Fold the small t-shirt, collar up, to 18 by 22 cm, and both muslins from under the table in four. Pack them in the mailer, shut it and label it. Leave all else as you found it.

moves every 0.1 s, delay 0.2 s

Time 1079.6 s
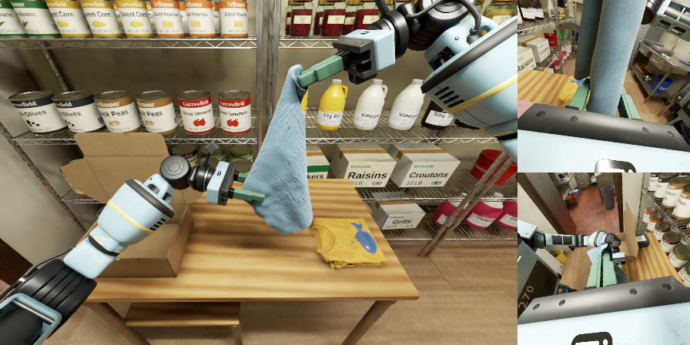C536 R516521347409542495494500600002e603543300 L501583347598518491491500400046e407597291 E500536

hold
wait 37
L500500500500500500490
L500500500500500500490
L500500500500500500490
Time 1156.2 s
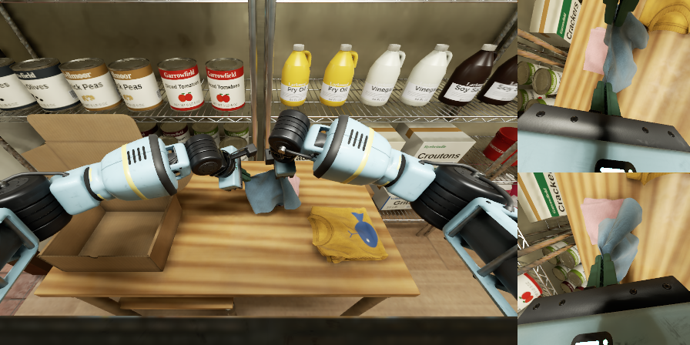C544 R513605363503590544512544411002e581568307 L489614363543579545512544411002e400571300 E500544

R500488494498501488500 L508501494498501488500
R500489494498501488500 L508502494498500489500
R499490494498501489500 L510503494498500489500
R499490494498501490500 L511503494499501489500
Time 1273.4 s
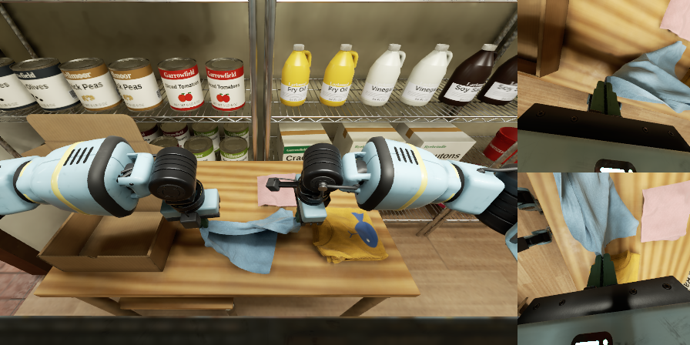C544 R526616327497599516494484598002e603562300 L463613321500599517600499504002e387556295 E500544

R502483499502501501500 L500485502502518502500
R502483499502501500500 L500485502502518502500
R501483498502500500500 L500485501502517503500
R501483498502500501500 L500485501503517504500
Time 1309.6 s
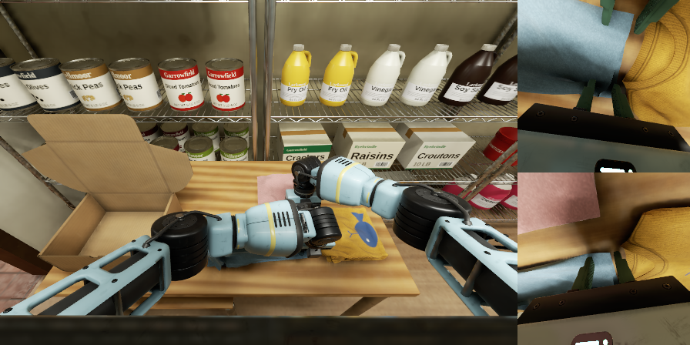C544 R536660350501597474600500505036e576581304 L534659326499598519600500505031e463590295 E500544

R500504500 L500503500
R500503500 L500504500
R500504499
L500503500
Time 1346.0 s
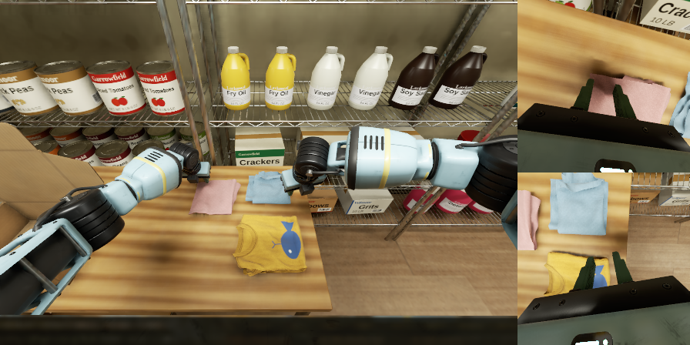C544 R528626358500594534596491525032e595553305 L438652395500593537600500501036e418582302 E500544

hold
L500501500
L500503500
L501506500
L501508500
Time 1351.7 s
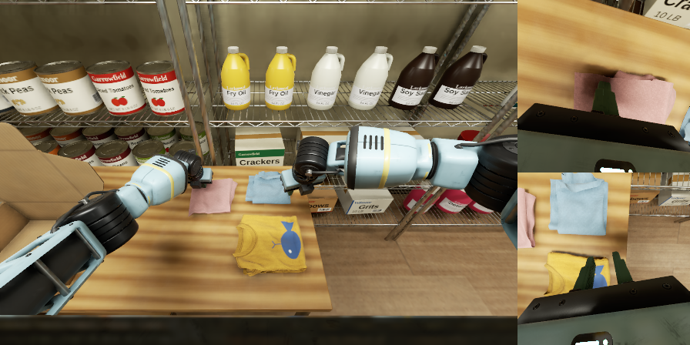C544 R528625358500594534597491524032e595553305 L439659395500593538600500501000e424584302 E500544

hold
hold
L498496499500501498512
L494492499499502496532
L485494500499501496500
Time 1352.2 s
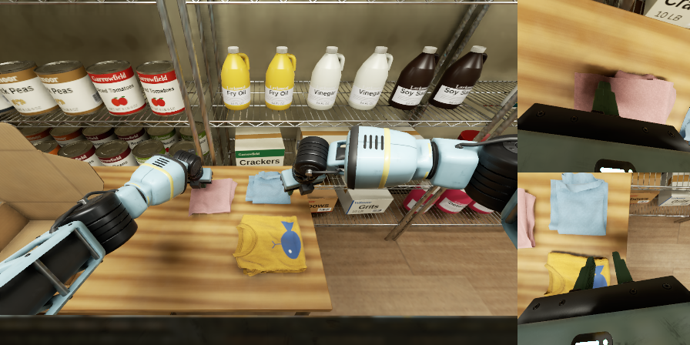C544 R528625358500594534597491524032e595553305 L439659395500593537600500500000e422584302 E500544

R500501500 L481498500
L485502500
L495504500
L500505500
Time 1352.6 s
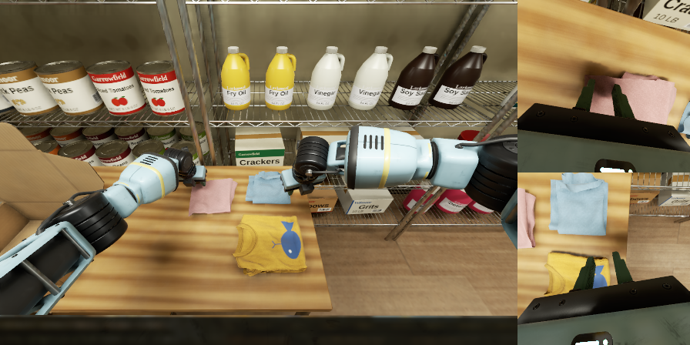C544 R529625358500594534597491524032e595553305 L432657394505593537600495499032e418584301 E500544

L501505500
hold
hold
hold
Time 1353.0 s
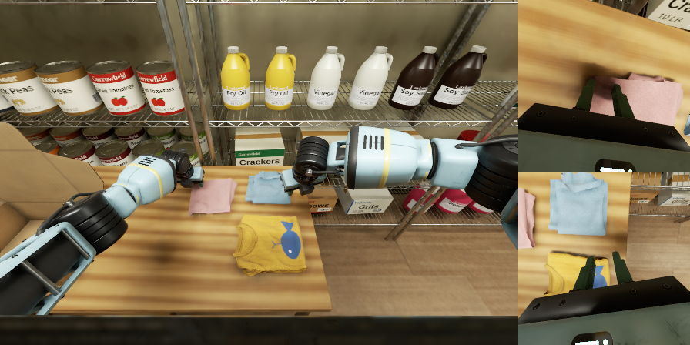C544 R529625358500594534597491524032e595553305 L432658395505593537600495499032e419584302 E500544

L499502499
L499504500
L500505500
L501504500
L500504500
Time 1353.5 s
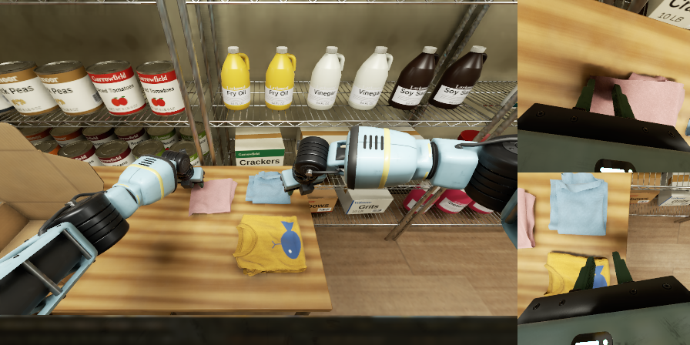C544 R529625358500594534597491524032e595553305 L432659395505593537600495499032e421584302 E500544

L500506499
hold
hold
L500505499
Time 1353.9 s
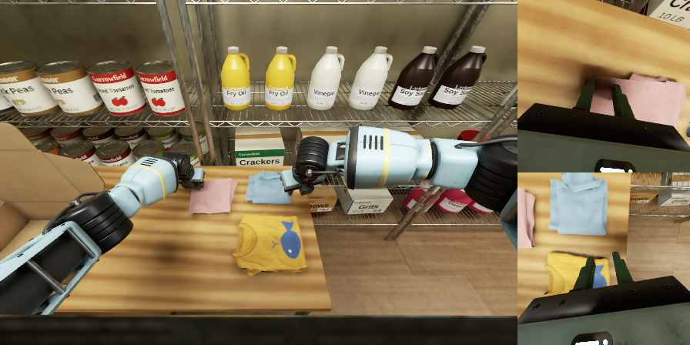C544 R529626358500594534597491524032e595553306 L432660395505593537600495499032e421584302 E500544

hold
hold
L500504500
hold
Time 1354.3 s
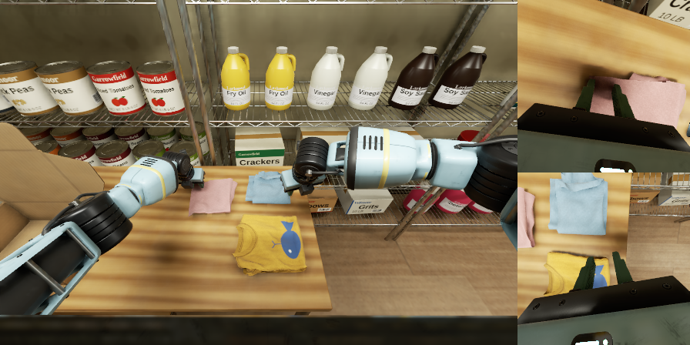C544 R528626358500594534597491525032e595553306 L432660395505593537600496499032e421584302 E500544

hold
L500504499500500500493
hold
hold
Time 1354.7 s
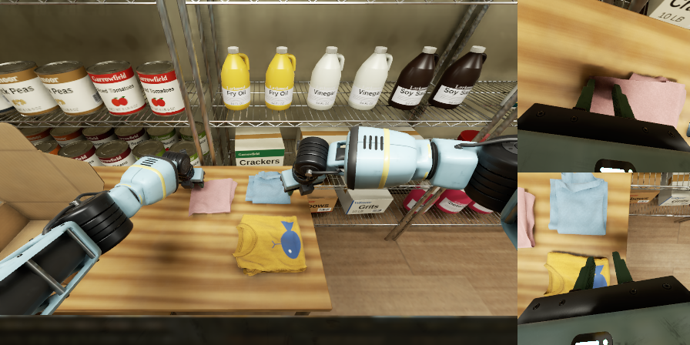C544 R529626358500594534597491524032e595553306 L432660395504593537600495499032e421584302 E500544

hold
L500505499500500500494
hold
hold
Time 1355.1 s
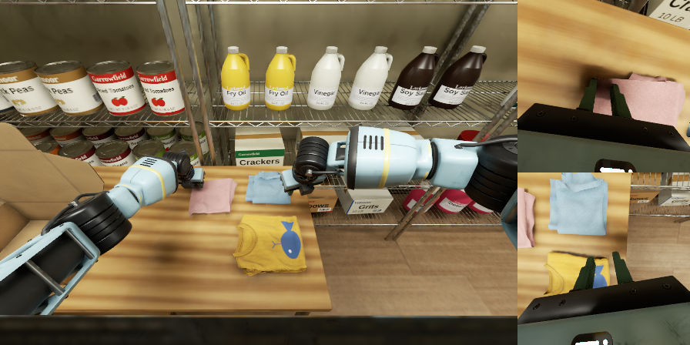C544 R529625358500594534597491524032e595553306 L432660395505593537600495499020e421585302 E500544

L499506499
hold
hold
L499506499499500500491
hold
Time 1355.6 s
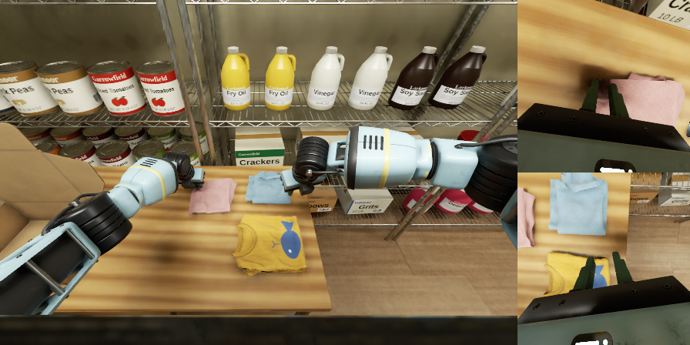C544 R529626358500594534597491524032e595553306 L432660395505593538600495499020e421585302 E500544

hold
hold
L499505499499500501494
L499505499499500501494
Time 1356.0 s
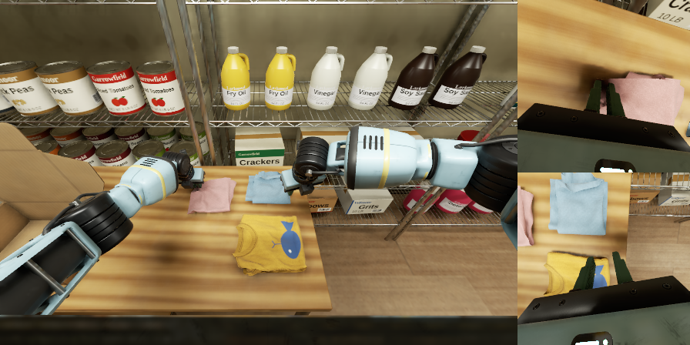C544 R528626358500594534597491524032e595553306 L432660395505593537600495499011e421584302 E500544

hold
L499505498500500500500
hold
hold
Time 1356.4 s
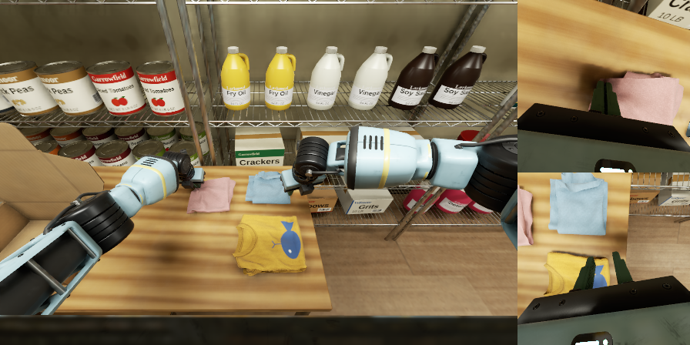C544 R528626358500594534597491524032e595553306 L432660395505593537600495499002e421584302 E500544

L499506499
hold
hold
hold
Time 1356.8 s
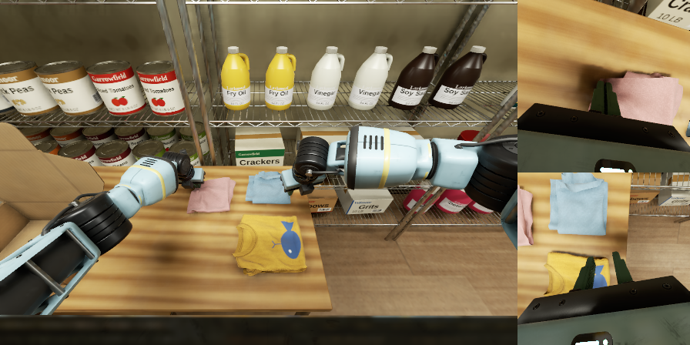C544 R528625358500594534597491524032e595553306 L432660395505593538600495499002e421584302 E500544

hold
hold
L499505498
hold
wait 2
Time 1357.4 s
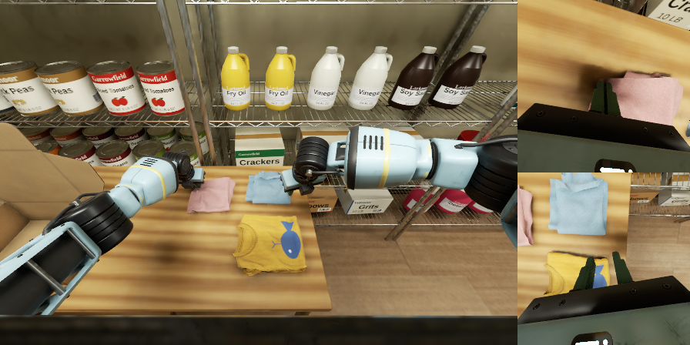C544 R528626358500594534597491524032e595553306 L432660395505593538600495499002e421585302 E500544

L499506499
hold
hold
hold
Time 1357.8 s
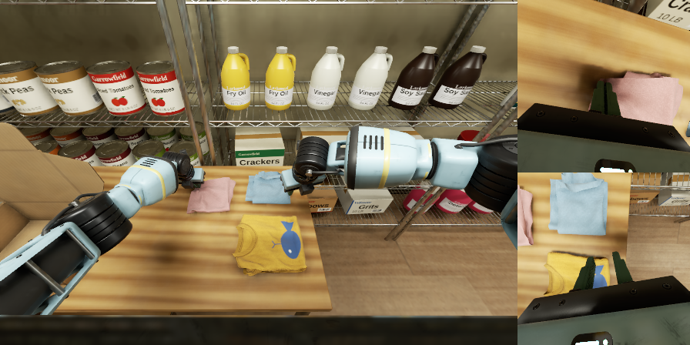C544 R528625358500594534597491524032e595553306 L432660395505593538600495499002e421584302 E500544

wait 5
L499505498
hold
hold
L499506498
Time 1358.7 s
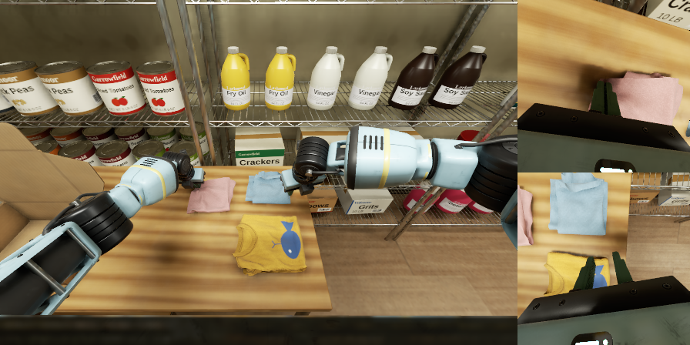C544 R528626358500594534597491524032e595553306 L432660395505593538600495499002e421585302 E500544

hold
hold
hold
hold
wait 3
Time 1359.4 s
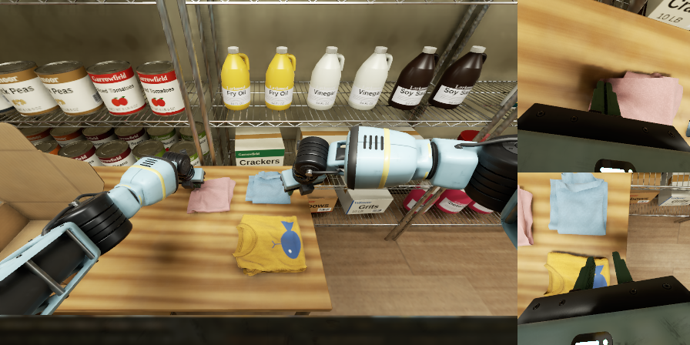C544 R529626358500594534597491524032e595553306 L432660395505593537600495499002e421585302 E500544

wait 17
L499504499
hold
L499503498
L499502498
hold
L499502499
hold
hold
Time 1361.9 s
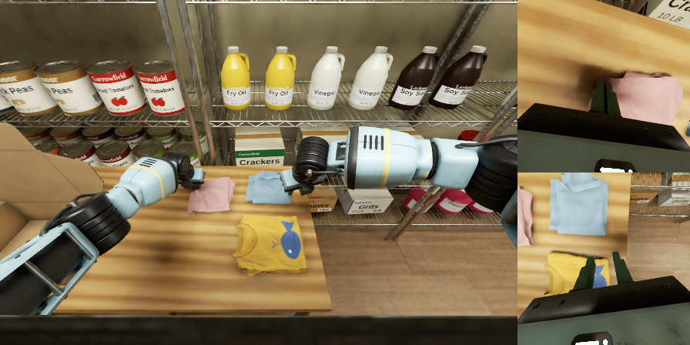C544 R529625358500594534597491524032e595553305 L432660395505593537600495499002e420585302 E500544

hold
L499495498500502502500
L499488497500504503500
L499480497500506503500
L500475495500508504500
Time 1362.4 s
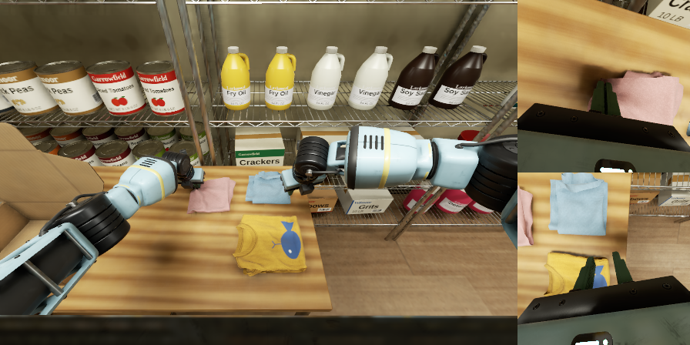C544 R529625358500594534597491524032e595553305 L432658394504593537600497497002e417585301 E500544

L500477493500510506500
L500481492499513506500
L500483492499515506500
L500484492499516507500
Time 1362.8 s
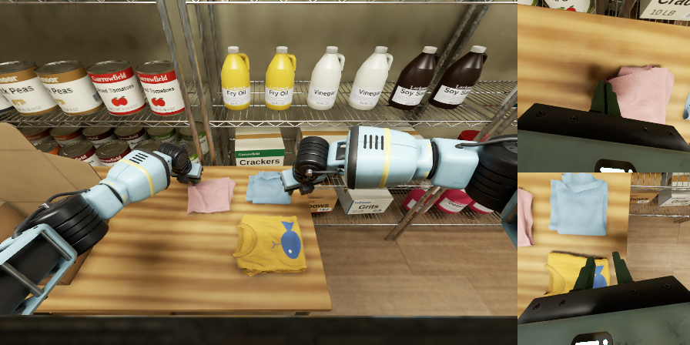C544 R529625358500594534597491524032e595553305 L432648392502593537599504484002e408582299 E500544

L500486491499516507500
L500487490499516507500
L500488490499516507500
L500489489499516508500
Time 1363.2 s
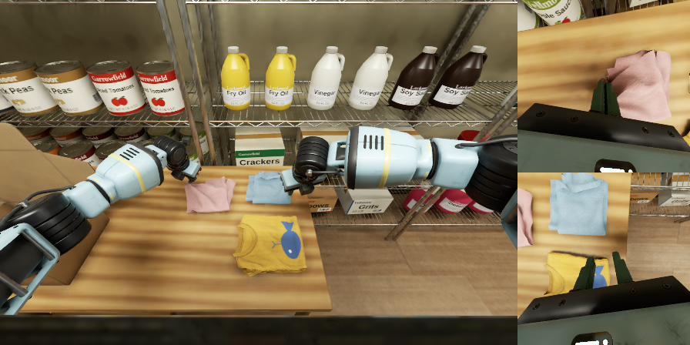C544 R529625358500594534597491524032e595553305 L432641388501593535591514461002e402579298 E500544

L500490489499516507500
L500491488499516507500e487491497
L500491488499517507500
L500492488498517506500
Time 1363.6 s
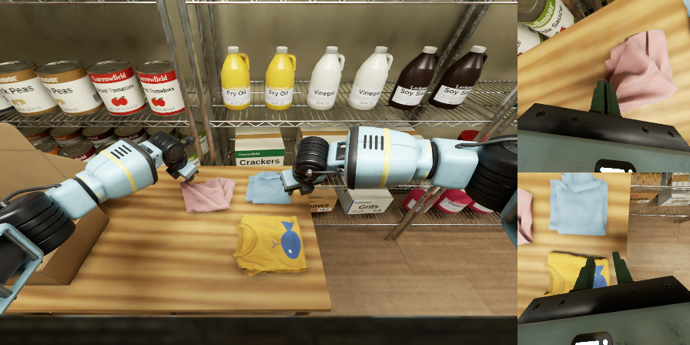C544 R529625358500594534597491524032e595553305 L432636384499594534577522441002e397577296 E500544

L500492487498517505500
L500492486498517505500
L500493485497516505500
L501493485497516505500
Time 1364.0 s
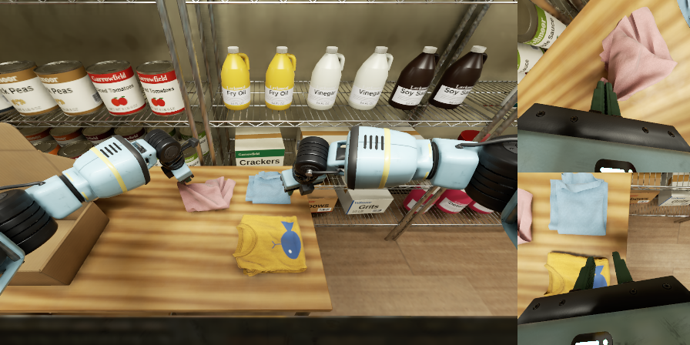C544 R529625358500594534597491524032e595553305 L432633378499594533557527423002e392574294 E500544

L500494485498517506500
L500494484498517506500
L499495483497517505500
L499495484497516505500
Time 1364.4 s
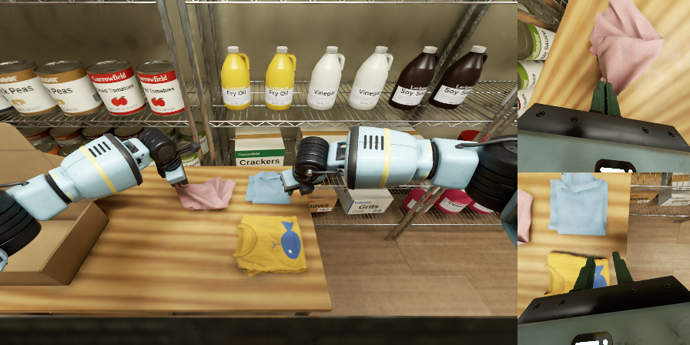C544 R529625358500594534597491524032e595553305 L432630371499595530534528410002e388572292 E500544

L499497487498513504500
L500498490499510503500
L500499494
hold
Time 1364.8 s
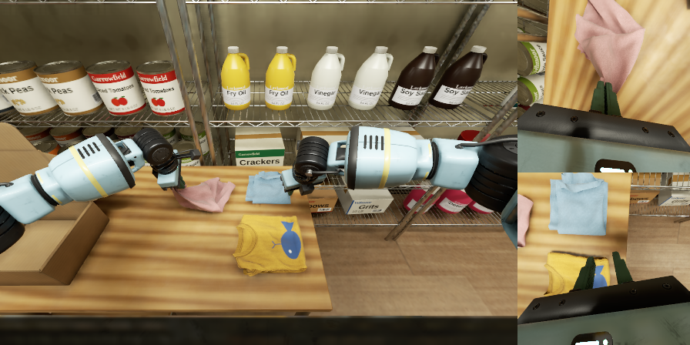C544 R529625358500594534597491524032e595553305 L432628365499596527512527404002e385570290 E500544

hold
hold
hold
hold
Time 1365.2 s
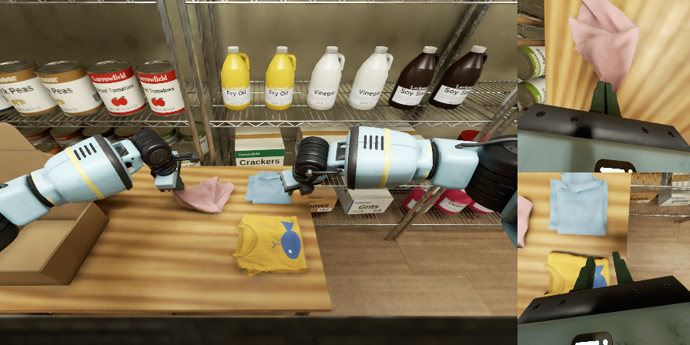C544 R529625358500594534597491524032e595553305 L432627364499596527510527404002e384570290 E500544

hold
R499500499500496499500 L500501496499504501500
R498500498500492497500 L499501492498508502500
R497500496500489496500 L498500487498512502500
R496500495500486495500e497493502 L497500484498515503500
R495500495500484494500 L496502483497516504500
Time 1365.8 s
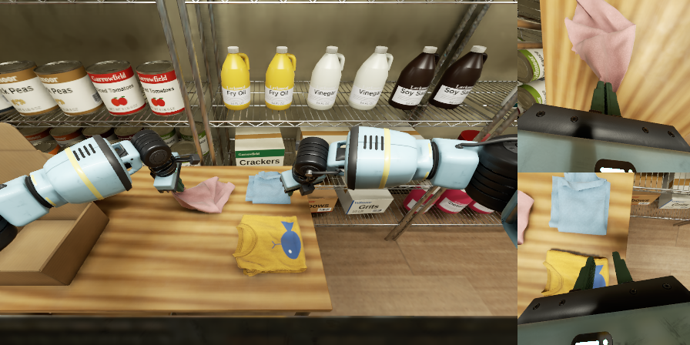C544 R528625357500594534594488532032e594553305 L432628362499597525502525403002e383570289 E500544

R495500496500484494500 L497502483497517503500
R496501496500484494500 L497502483497517503500e491494493
R496501495500484494500 L497503483497516504500
R496500495500484494500 L497502483497516504500
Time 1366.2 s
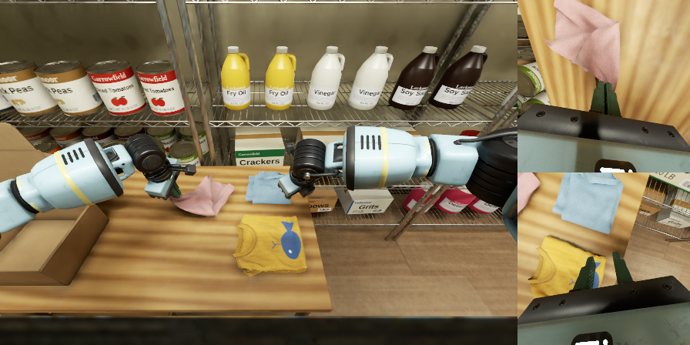C544 R526625355500594534583481552032e593550306 L430628354501598522477521405002e379568285 E500544

R496500496500484494500 L497504483496517503500
R496500497500484494500 L496504484496517503500
R496500496500484495500 L496503484497517503500
R496500496500485495500 L497503484498517502500
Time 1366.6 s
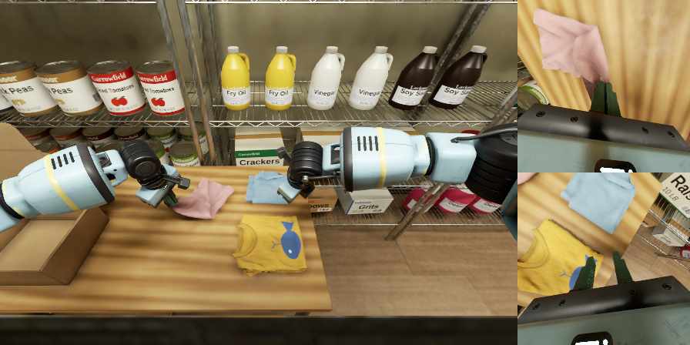C544 R524625353500594535566474570032e592549307 L429629348500599517453515413002e376567283 E500544

R497500496500486494500 L496504485498516502500
R497500497500486494500 L496505485497516502500
R497500497500485495500 L496505485497517501500
R496500497500485495500 L496505485497517501500
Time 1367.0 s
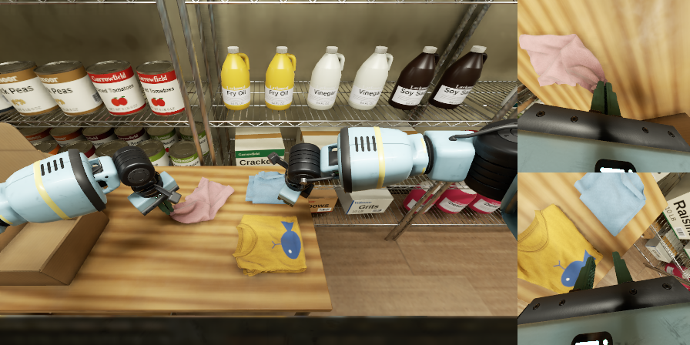C544 R523625352500594535546469583032e590547307 L428631341500599513433510427002e373566280 E500544

R496500496500486495500 L496505486498517501500
R496500496500486495500e495493501 L496506486498517501500
R497500497500486494500 L495507486498517501500
R497500497500485494500 L495508486498517501500
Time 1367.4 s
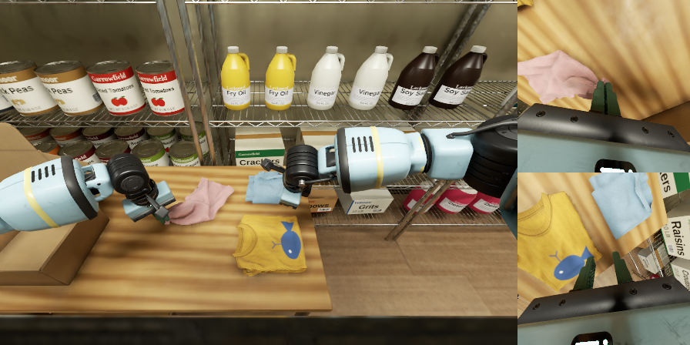C544 R521626350500594535525467591032e589546308 L426633335502600509416507446002e370566276 E500544

R497501497499485495500 L495509486497517501500
R497500497500486495500 L495508486497517501500
R498499498500486495500 L495508487498517501500
R497500497500485494500 L495509487498517501500
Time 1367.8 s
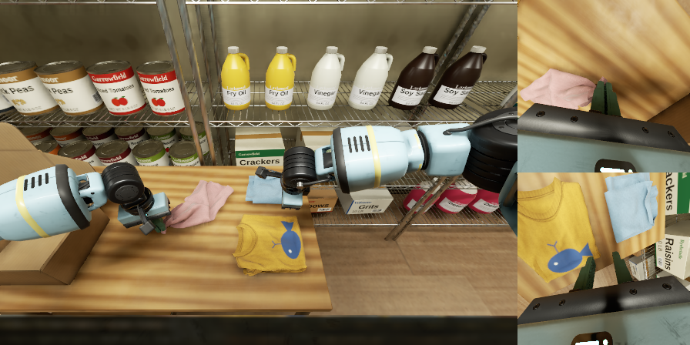C544 R520626349500594534502466594032e588544308 L424637329502600505405504469002e368566274 E500544

R497500497500486495500 L495509488498516502500
R498500498500489496500 L495507490498513501500
R499500499500492497500 L496505492498510501500
L498503496
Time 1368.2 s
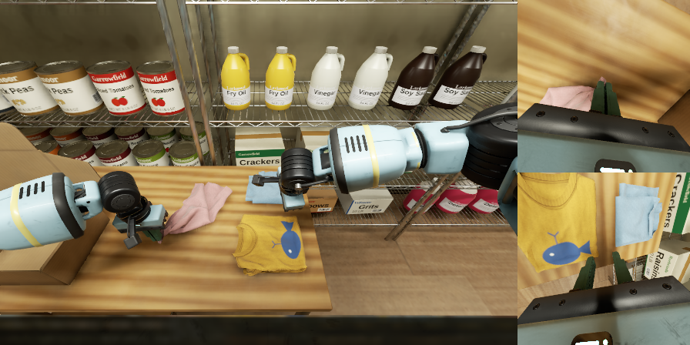C544 R519626348500594534479466592032e586543309 L422640323501600502400501493002e367567271 E500544

hold
R500500500500500500500
hold
R500500500500499500500
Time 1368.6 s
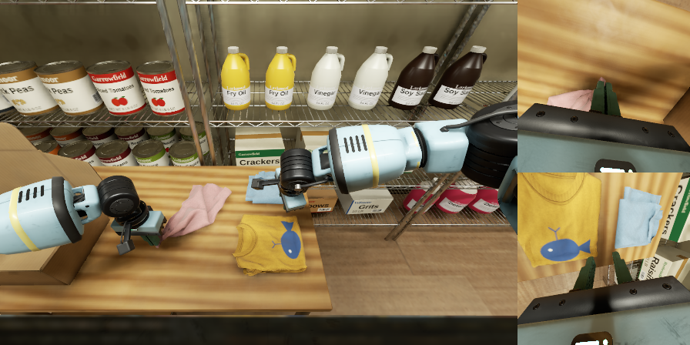C544 R519626348500594534474467591032e586542309 L421642322500600501400500499002e367567271 E500544

R500500501500498499500 L500500498500497500500
R500500501500496498500 L499501495500493500500e498497498
R500500502500493498500 L498502492500489500500
R500500503500491497500 L498503491500486500500
R500500503500491496500 L498503490500484500500
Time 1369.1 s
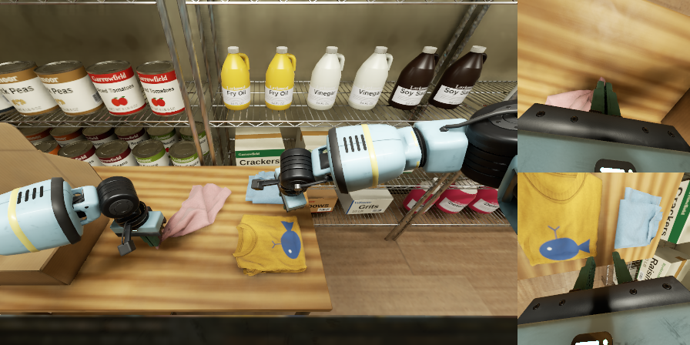C544 R519626348500594534469467589032e586542309 L421642321500600501400500492002e366566270 E500544

R500500503500491496500 L498503490500484500500
R500500503500490497500 L497503490500484500500
R500500503500490497500 L498503490500484500500
R500500503500491497500 L498503490500484500500
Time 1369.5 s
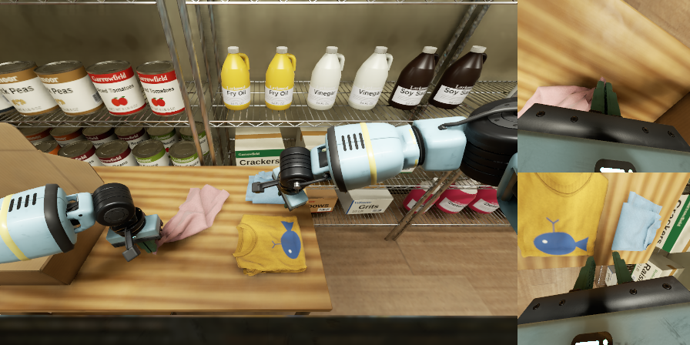C544 R519626350500594534455469584032e585541309 L420643316500600501405500470002e364566267 E500544

R500500502500491496500 L498503490500484500500
R500500503500490496500e497494501 L498503489500484500500
R500500503500490497500 L497503490500484500500
R500499503500491497500 L497503490500484500500
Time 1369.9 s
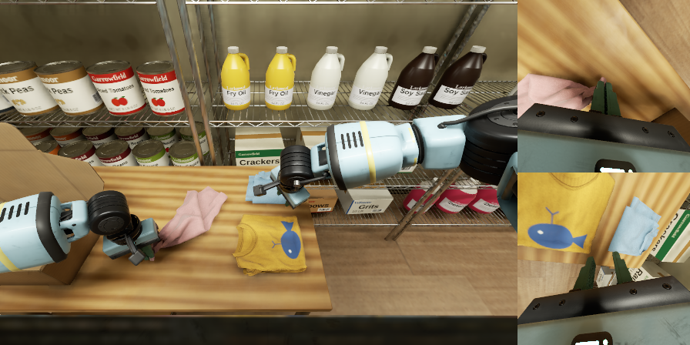C544 R519626351500594534442472577032e584540309 L419644312500600501415500448002e363567264 E500544

R500499503500491496497 L498502490500484500500
R500500503500490496497 L498503489500484500500
R500501502500491497500 L498503490500485500500
R500500502500493497500 L499502492500487500500
